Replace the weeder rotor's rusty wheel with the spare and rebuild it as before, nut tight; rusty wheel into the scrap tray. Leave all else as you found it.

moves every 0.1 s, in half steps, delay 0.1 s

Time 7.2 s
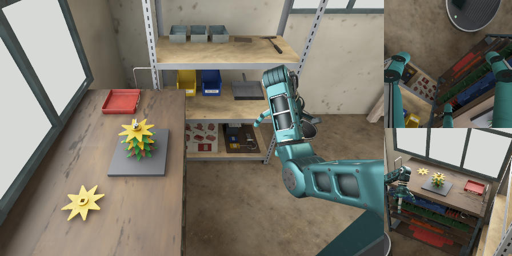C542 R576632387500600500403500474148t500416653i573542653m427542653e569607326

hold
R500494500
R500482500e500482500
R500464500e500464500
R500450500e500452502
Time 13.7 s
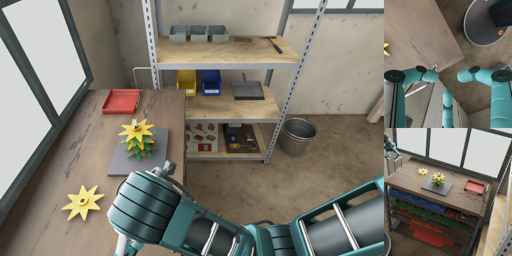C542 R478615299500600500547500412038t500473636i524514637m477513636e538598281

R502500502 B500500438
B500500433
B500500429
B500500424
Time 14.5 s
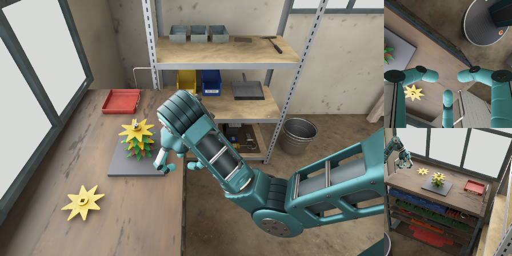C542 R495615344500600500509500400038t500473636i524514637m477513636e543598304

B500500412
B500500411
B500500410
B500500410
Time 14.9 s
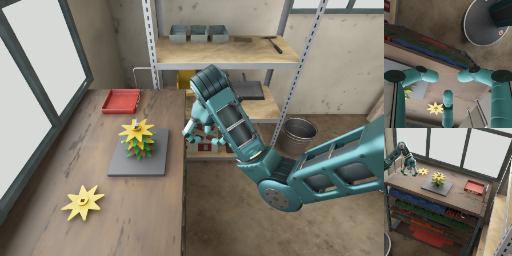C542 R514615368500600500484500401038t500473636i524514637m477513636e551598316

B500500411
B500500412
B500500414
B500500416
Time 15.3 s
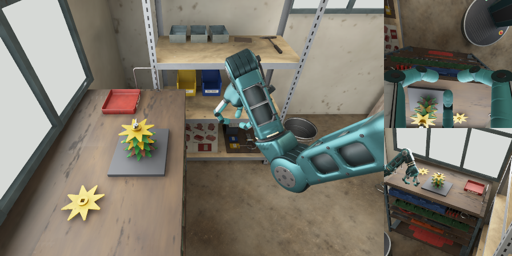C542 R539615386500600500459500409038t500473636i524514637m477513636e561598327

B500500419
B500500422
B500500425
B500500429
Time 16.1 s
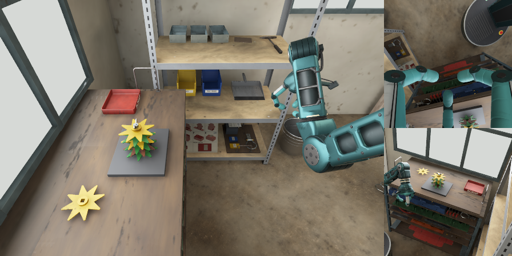C542 R589615400500600500424500435038t500473636i524514637m477513636e584598338

B500500454
R498498500 B500500460
B500500467
B500500473
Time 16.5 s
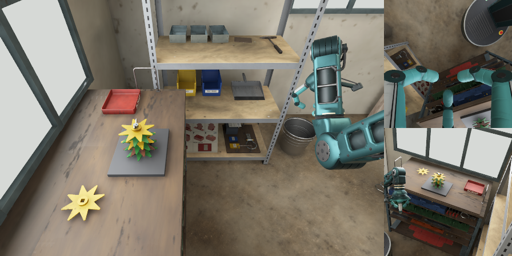C542 R605615400500600500416500446038t500473636i524514637m477513636e592598339

B500500479
B500500485
R498500502 B500500492
B502500498
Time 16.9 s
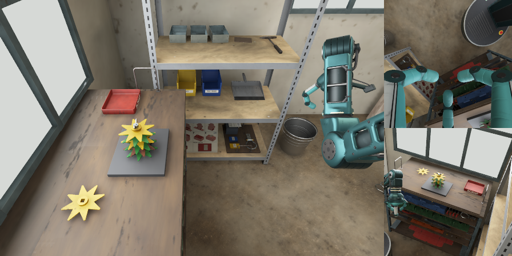C542 R613615400500600500413500451038t500473636i524514637m477513636e596598339

B509500500
B520500501
B531500501
B541500501
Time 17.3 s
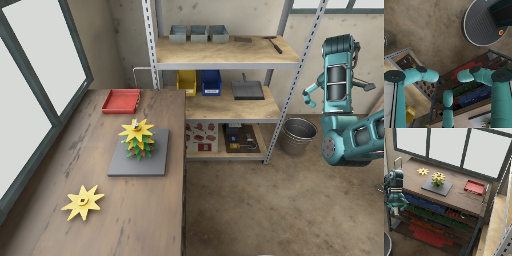C542 R613614402500600501412500452038t500473636i524514637m477513636e595598343

B549500501
B557500501
B563500501
B567500501
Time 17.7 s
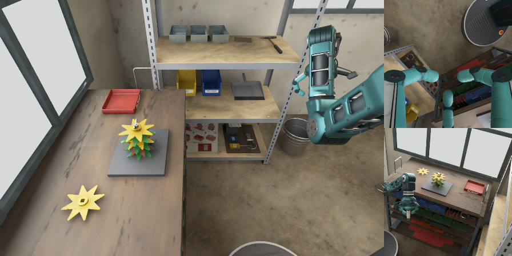C542 R610615423500600500413500452038t500473636i524514637m477513636e593598362

R500502502 B570500501
R500502502 B571500501
B570500501
B567500501
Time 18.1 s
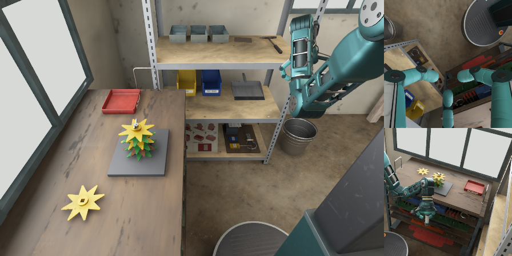C542 R606615451500600500413500451038t500473636i524514637m477513636e589598391

B563500501
B558500501
B551500500
B542500500
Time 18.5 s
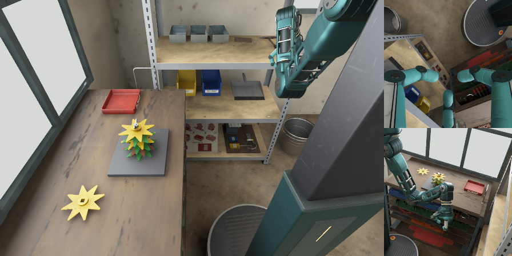C542 R603615478500600500413500451038t500473636i524514637m477513636e585598417

B532500500
B522500501
B512500500
B504500502
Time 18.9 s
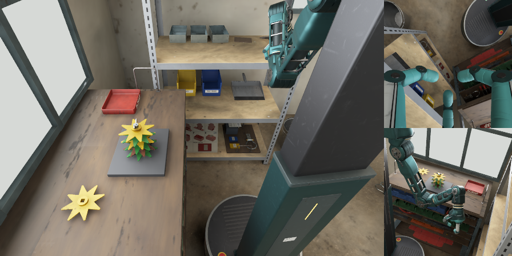C542 R601615493500600500413500451038t500473636i524514637m477513636e584598431

B501500508
B502500517
B504500527
R497502504 B506500536
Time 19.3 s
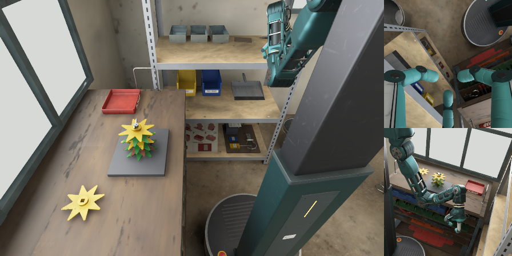C542 R598615493500600500414500449038t500473636i524514637m477513636e582598433

B508500544
R498500502 B510500551
R498500500500498500500 B511501558
B511501564
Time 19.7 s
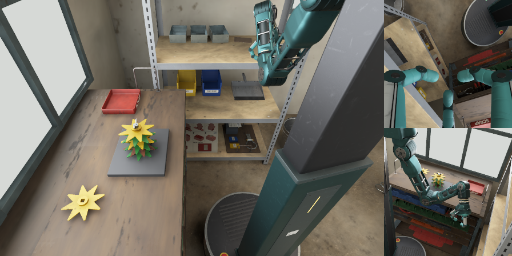C542 R585615497500600500419500441038t500473636i524514637m477513636e575598435

R498500500 B512501569
B513501574
B514501579
B514501582
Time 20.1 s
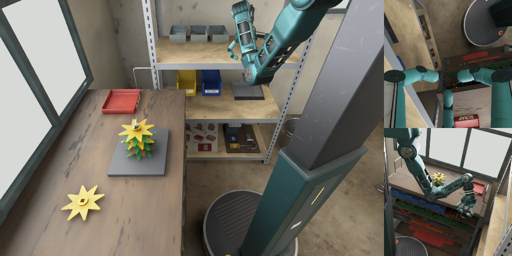C542 R561615499500600500433500426038t500473636i524514637m477513636e562598437

R498500500 B515501584
B515501586
B515501587
B515501586
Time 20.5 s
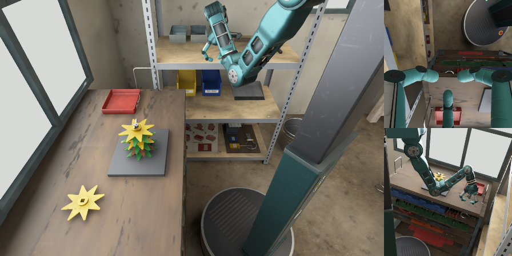C542 R526615495500600500455500411038t500473636i524514637m477513636e546598435

B515501585
B514501583
B514501580
B513501575
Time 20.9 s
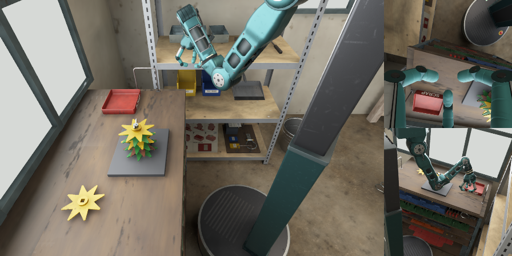C542 R497615483500600500478500402038t500473636i524514637m477513636e530598430

B512501570
B511501564
B511501558
B509501551
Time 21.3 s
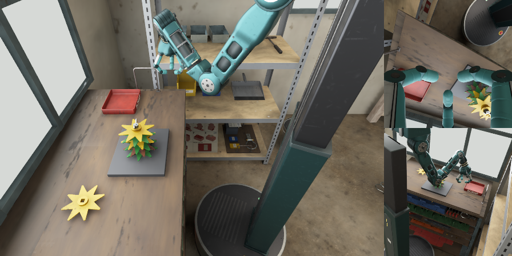C542 R475615467500600500499500400038t500473636i524514637m477513636e519598422

R502500502 B508501543
B506501535
B505501527
B503501518
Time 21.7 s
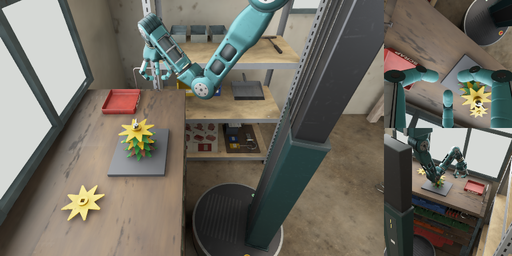C542 R463615456500600500512500401038t500473636i524514637m477513636e512598417

B502501509
R502498502500502500500
hold
hold
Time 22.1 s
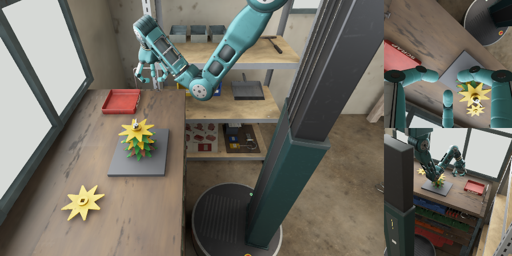C542 R460615452500600500515500401038t500473636i524514637m477513636e511598415

hold
hold
R496500487500498500500t500498500i501501500m498501500 B500500500
R493500472500494500500
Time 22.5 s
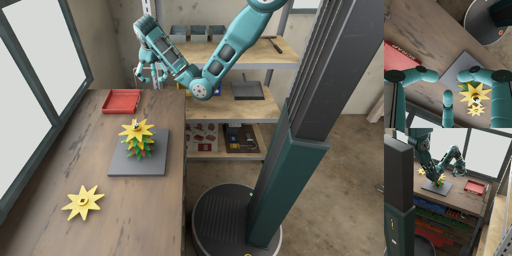C542 R460615453500600500515500401038t500473636i524514637m477513636e511598415

R486500445500488500500
R478500421500482500500
R473500402500478500500
R470500395500476500500
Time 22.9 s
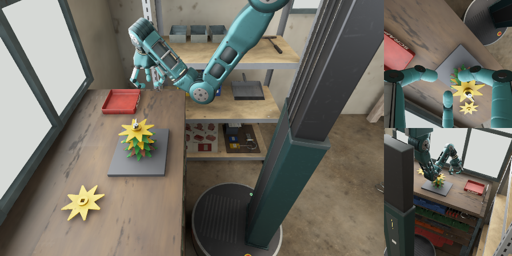C542 R457615440500600500524500403041t500471636i525514637m475514636e511599411

R469500391498474500500
R469502391498474500500
R468510393498476500500
R471524401498478500500
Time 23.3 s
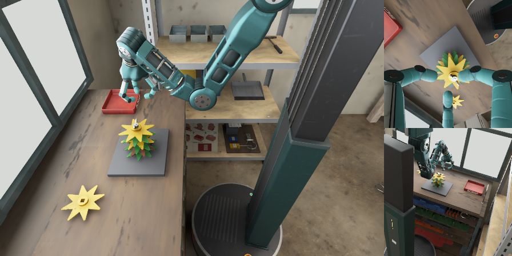C542 R450615417500600500542500409041t500471636i525514637m475514636e509599402

R480550431498484500500
R490572466500490500500
R498564489
R500542498
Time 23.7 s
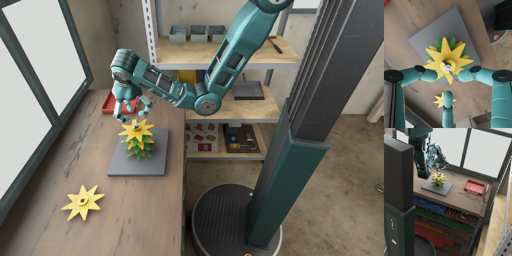C542 R446626405501600501551500414041t500471636i525514637m475514636e511600396

R502520502
hold
R500500500
hold
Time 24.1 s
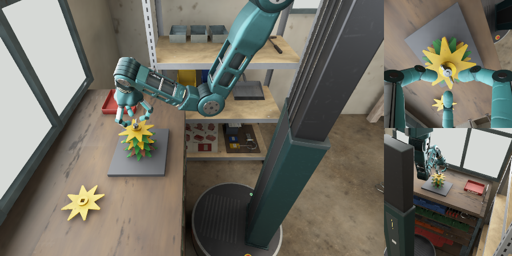C542 R446630405500600500551500414041t500471636i525514637m475514636e514601396

R500502500t500504500i497498500m502499500
R500520500500500502500t500506500i495497500m504498500
R502538500
R502540500t500504500i495497500m504498500
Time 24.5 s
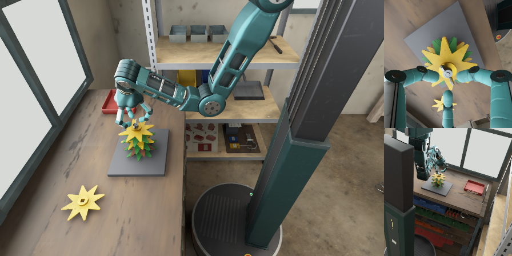C542 R446633405500600500551500414035t500475636i522513637m477513636e515601396

R500532500i495497500m504498500
R500522500t500503500i495497500m504498500
R500512500t500503500i495497500m504498500
Rt500504500i495497500m504498500
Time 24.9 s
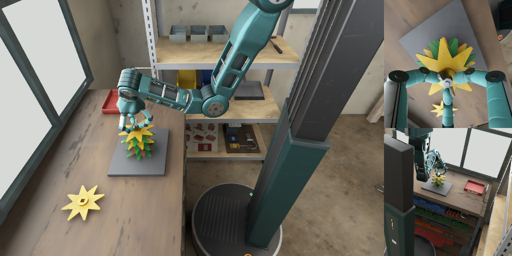C542 R446639405500600500551500414025t500479637i516509637m481511636e518602397

Rt500504500i495497500m504498500
Rt500504500i500500499m504497500
Rt500499500m505497500
Rm505497499
Rt500498499m506497499
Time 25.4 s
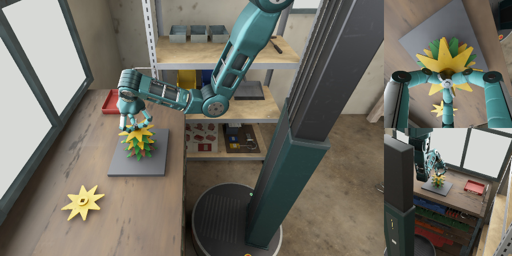C542 R446639405500600500551500414019t500481637i515509637m485509637e518602397

Rm506497499
hold
Rm506497499
R502500502498498500500m506496498
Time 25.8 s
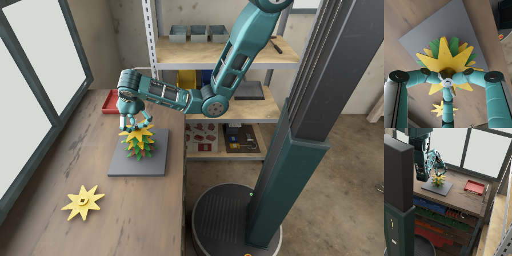C542 R446639405499600500551500414019t500480636i515509637m488507638e518602397

R502500502498488500500m507496498
R504502503500474500500m507496498
R506502503502468500500i499500500m507496498
R505502505500466500500t500506497i492495495m510494492
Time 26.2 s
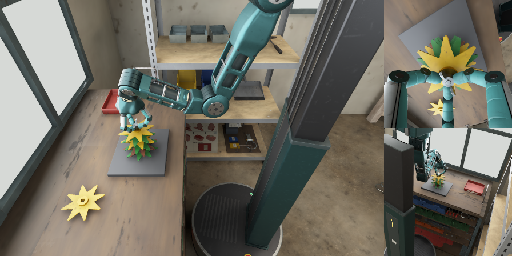C542 R446639404499600499558500418018t500480636i516509637m489506639e519602397

R507502505500464498500t500512493i483490488m517490484
R507502505500464498500t500516489i477487480m522487476
R509502508500464500500t500512492i477487481m522488478
R509500508500464502500
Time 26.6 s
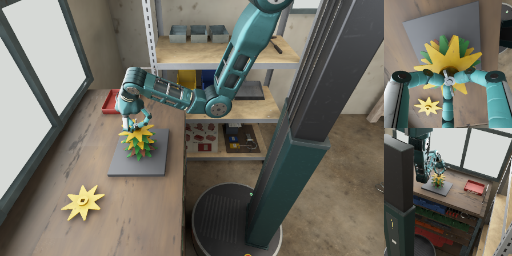C542 R445639404500600500576500434014t500484634i518510637m491505638e521603398

R507500507500464500500m519489480
R506500509500464500500
R506500509500464500500m519489481
R506500509500466502500
